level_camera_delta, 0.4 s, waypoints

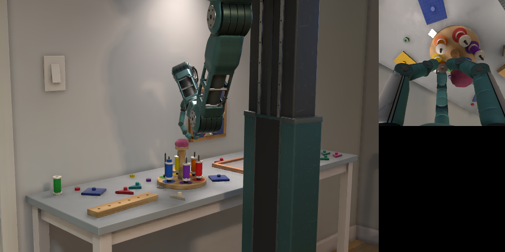R 18 309 1853, 0 100 0, -58 0 -81, 15, tips 0 -15 152, 15 9 152, -13 8 152. Base. Camera 481, 0 15 99, 100 -1 0

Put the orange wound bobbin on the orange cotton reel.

R503522506501500500485t500508496i491495495m512493493 B500500500
